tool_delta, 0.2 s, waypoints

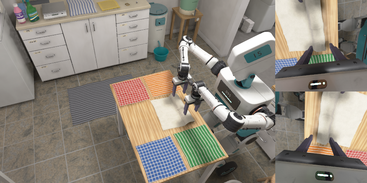R 318 1186 1040, 0 100 0, -94 1 -33, 75. L 377 1185 871, 0 100 0, 94 0 34, 75. Base. Camera 2077, 0 75 66, 100 -1 0

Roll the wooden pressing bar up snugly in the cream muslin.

R502501504 L502499504 B500500500
